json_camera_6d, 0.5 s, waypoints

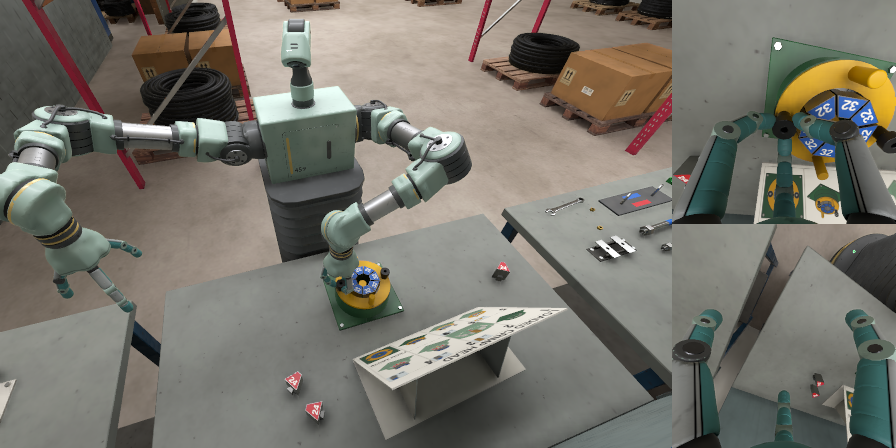R -479 125 638, 0 69 73, 95 -22 20, 142, tips 0 -82 147, 71 41 147, -71 41 147. L 14 172 872, 1 68 73, 54 -62 57, 22, tips 0 20 147, 16 -10 146, -17 -9 146. Base. Camera 1702, 0 -69 -73
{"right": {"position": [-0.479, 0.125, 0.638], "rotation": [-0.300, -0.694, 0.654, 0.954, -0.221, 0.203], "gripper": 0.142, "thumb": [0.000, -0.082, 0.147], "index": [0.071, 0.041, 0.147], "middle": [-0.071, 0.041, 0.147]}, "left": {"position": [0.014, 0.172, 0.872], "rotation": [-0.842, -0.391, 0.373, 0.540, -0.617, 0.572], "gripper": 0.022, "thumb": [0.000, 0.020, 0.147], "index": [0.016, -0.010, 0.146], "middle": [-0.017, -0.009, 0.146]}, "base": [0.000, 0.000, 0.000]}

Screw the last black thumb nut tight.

{"right": {"position": [-0.479, 0.125, 0.638], "rotation": [-0.300, -0.694, 0.655, 0.954, -0.220, 0.203], "gripper": 0.142, "thumb": [0.000, -0.082, 0.147], "index": [0.071, 0.041, 0.147], "middle": [-0.071, 0.041, 0.147]}, "left": {"position": [0.014, 0.170, 0.869], "rotation": [-0.966, -0.184, 0.180, 0.257, -0.709, 0.657], "gripper": 0.035, "thumb": [0.000, 0.027, 0.146], "index": [0.023, -0.013, 0.146], "middle": [-0.023, -0.012, 0.146]}, "base": [0.000, 0.000, 0.000]}
